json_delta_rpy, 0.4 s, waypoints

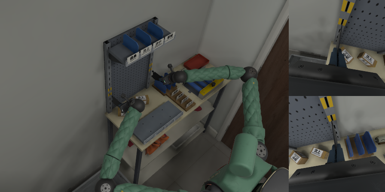R 864 -207 202, 72 0 -69, 0 -100 0, 3. L 864 173 204, 72 0 -69, 0 -100 0, 3. Base. Camera 9 919 1656, 43 -48 -76, -68 -73 8

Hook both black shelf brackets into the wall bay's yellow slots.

{"right": {"position": {"x": 12.3, "y": -0.1, "z": 49.0}, "rotation": {"roll": 0.0, "pitch": 0.4, "yaw": -0.1}, "grip": 0.00}, "left": {"position": {"x": 13.2, "y": -0.8, "z": 49.5}, "rotation": {"roll": -0.1, "pitch": 0.7, "yaw": 0.0}, "grip": 0.00}, "base": {"forward": -0.1, "left": 0.0, "turn_left": 0.0}}
